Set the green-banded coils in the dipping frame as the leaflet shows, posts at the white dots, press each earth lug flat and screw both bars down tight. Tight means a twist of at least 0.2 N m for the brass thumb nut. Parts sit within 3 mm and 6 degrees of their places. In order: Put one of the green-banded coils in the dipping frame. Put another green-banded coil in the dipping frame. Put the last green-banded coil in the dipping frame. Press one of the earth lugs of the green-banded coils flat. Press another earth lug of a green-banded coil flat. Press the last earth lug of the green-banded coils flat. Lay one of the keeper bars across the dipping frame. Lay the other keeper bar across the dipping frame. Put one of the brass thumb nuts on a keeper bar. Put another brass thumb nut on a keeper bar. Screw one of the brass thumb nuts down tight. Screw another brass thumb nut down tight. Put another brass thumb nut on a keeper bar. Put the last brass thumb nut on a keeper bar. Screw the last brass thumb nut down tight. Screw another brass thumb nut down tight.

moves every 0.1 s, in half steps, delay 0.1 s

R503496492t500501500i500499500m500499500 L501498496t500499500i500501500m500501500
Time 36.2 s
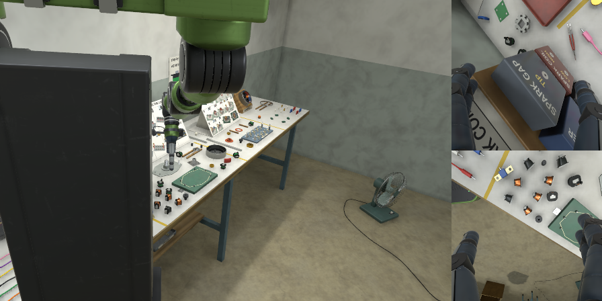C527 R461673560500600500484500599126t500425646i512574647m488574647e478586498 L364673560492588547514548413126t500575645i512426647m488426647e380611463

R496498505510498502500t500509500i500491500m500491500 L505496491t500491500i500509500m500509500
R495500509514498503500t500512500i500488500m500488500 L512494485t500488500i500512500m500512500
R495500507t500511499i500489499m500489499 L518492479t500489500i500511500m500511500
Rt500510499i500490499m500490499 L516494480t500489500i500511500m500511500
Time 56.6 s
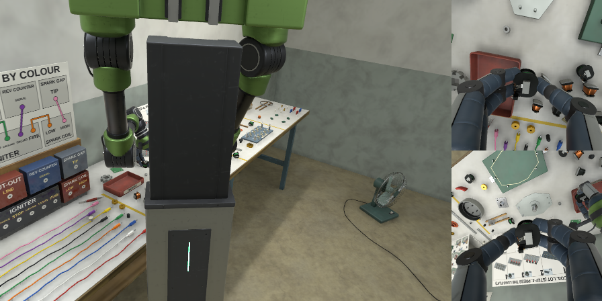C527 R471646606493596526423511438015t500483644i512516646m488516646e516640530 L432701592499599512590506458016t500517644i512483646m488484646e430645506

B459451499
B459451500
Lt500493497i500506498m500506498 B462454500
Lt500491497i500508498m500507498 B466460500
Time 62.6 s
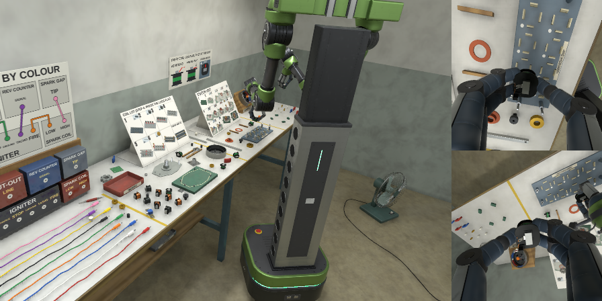C527 R608646786494596526422511438015t500483644i512515645m488515646e654640709 L569702773499599511590506457016t500516644i512484646m488484646e568645687

hold
hold
hold
hold
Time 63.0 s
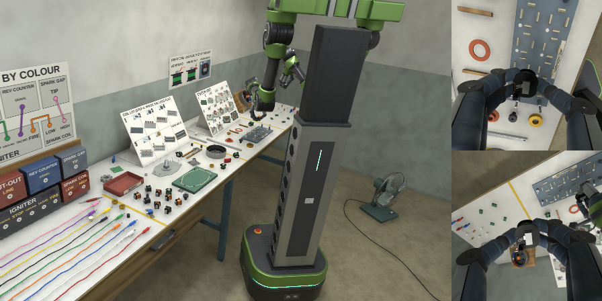C527 R611645783493596526422511439015t500483644i512515645m488515646e653640709 L572700770498599512590507456016t500516644i512484646m488484646e567645686

hold
hold
hold
hold
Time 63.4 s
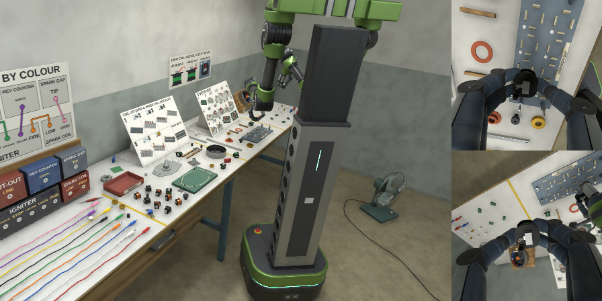C527 R608646786493596526422511438015t500483644i512515645m488515646e653640710 L570702773499599512590506457016t500516644i512484646m488484646e567645687

hold
hold
hold
hold
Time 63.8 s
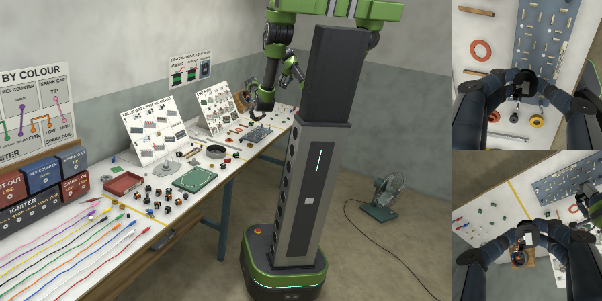C527 R610646785493596526422511439015t500483644i512515645m488515646e653640709 L571701771498599512590507457016t500516644i512484646m488484646e567645687

L496510499497502501500
R501498496 L492520497495504502500i500508497
L491534497492506504500
L488540498490508505500
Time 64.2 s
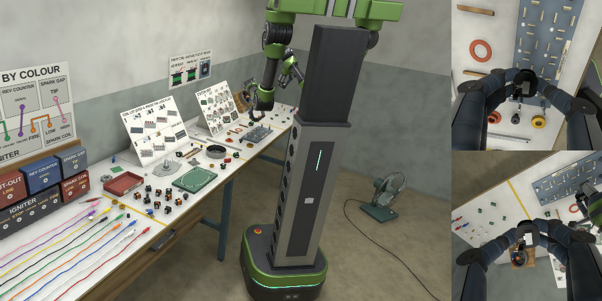C527 R609646785493596526422511439015t500483644i512515645m488515646e653640709 L569704772498600510589506455015t500517644i512484646m488484646e567645688

L488542498490508505500
L487536500490508505500
L492524499
L496512499
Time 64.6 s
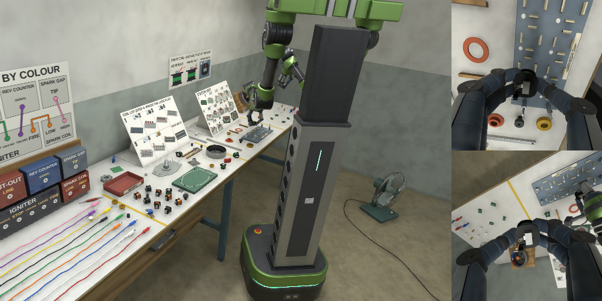C527 R609646785493596526422511439015t500483644i512515645m488515646e653640709 L567710772496600504587506451015t500517644i512484646m488484646e566644692

hold
hold
hold
hold
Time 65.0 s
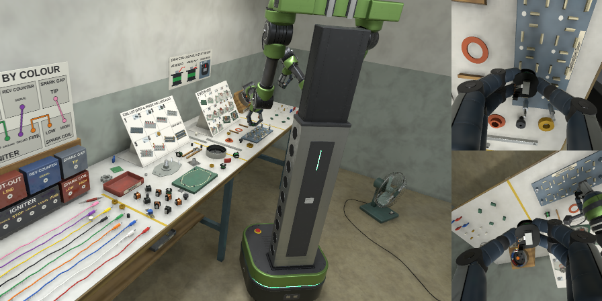C527 R609646785493596526422511439015t500483644i512515645m488515646e653640709 L567711771496600504587506451015t500517644i512484646m488484646e566643693

L501504498
L501510498
L503522499
L503530497
L503536497
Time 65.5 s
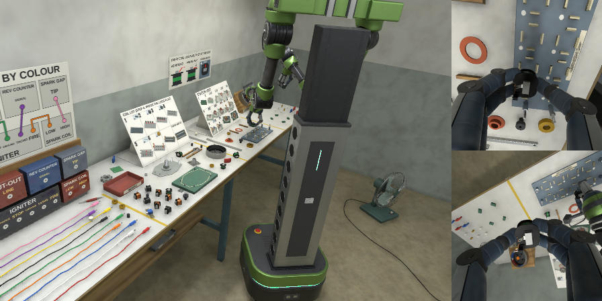C527 R609646785493596526422511439015t500483644i512515645m488515646e653640709 L567712771496600504587506451015t500517644i512484646m488484646e566643693

L504540495
L503536497
L503534497
L503526499
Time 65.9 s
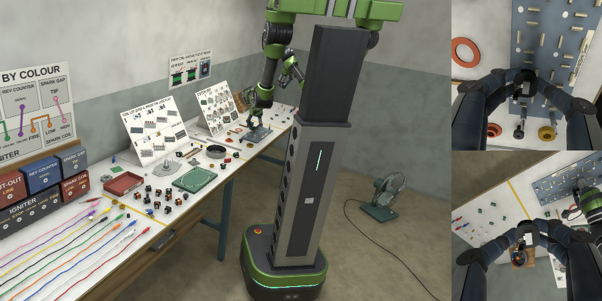C527 R609646785493596526422511439015t500483644i512515645m488515646e653640709 L568719771496600504587506451015t500517644i512484646m488484646e566643694

L501522498
Rt500508498i500492498m500491497 L500514500
L501510498
hold
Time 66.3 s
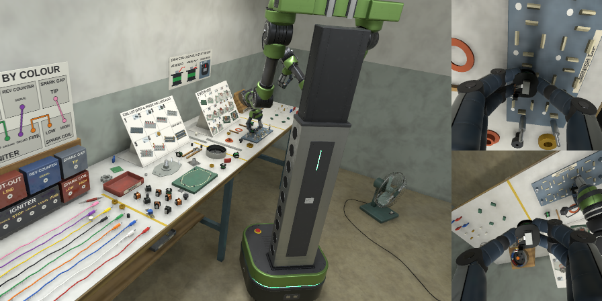C527 R609646785493596526422511439015t500483644i512515645m488515646e653640709 L568723771496600504587506451015t500517644i512484646m488484646e566643695

hold
hold
Lt500494499i500506498m500505499
Lt500498499i500502499m500502499
Lt500501500i500499500m500499500
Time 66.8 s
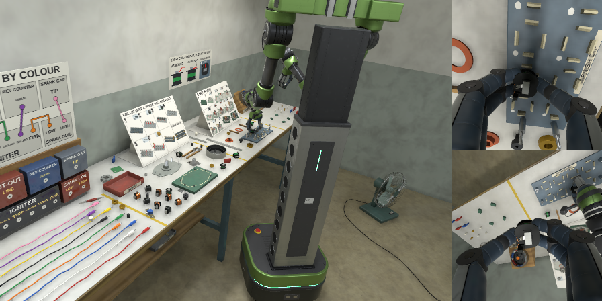C527 R609646785493596526422511439015t500482645i512515646m488515646e653640709 L568723771496600504587506451016t500516644i512484646m488484646e566643695

Lt500502500i500498500m500498500
Lt500504500i500497500m500497500
Lt500505500i500496500m500496500
Lt500509501i500491501m500490501
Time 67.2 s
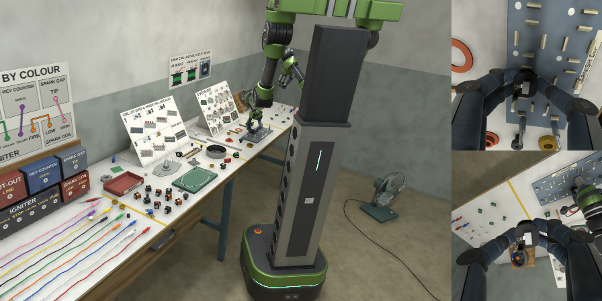C527 R609646785493596526422511439015t500482645i512515646m488515646e653640709 L568723771496600504587506451019t500519644i512482646m488482646e566643695

Lt500508501i500489501m500489501
Li500488501m500488501
Lt500502501i500492501m500489501
Rt500510496m500492497 Li500499500m500498500
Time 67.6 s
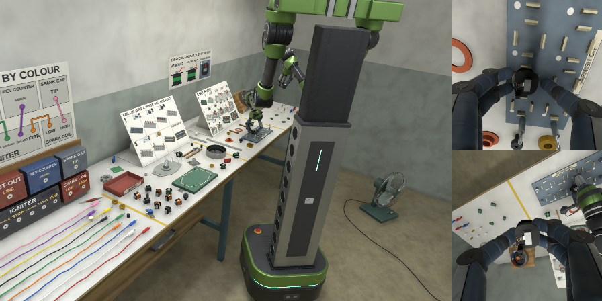C527 R609646785493596526422511439015t500482645i512515646m488515646e653640709 L568723771496600504587506451037t500527645i512473646m488473646e566643695

Li500503500m500502500
Lm500504500
hold
hold
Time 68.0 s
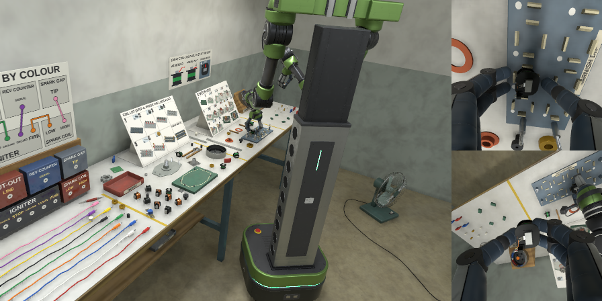C527 R609646785493596526422511439015t500483644i512515646m488515646e653640709 L568723771496600504587506451039t500528646i512472646m488472646e566643695

L501494498
L501488498
L501472498
L499458497500498500500
